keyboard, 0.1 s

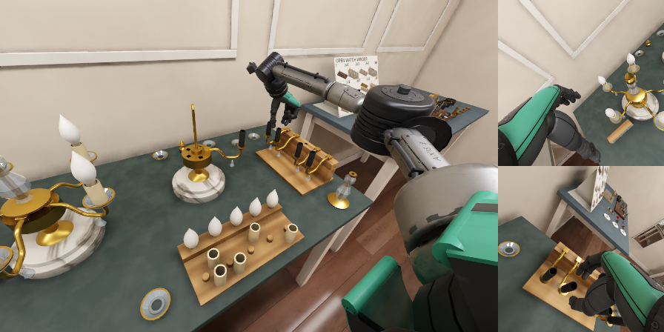R 141 324 662, -1 100 0, 80 1 60, 40, tips 15 19 125, 24 74 125, 7 74 125, -10 40 66, -21 39 60. L -532 51 113, 0 100 0, 38 -1 -93, 96, tips 15 12 123, 21 -106 124, 4 -106 125, -13 -107 122, -28 -104 102. Base. Head -34 32. Camera 516, 6 63 78, 100 -9 0

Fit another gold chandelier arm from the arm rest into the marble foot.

-
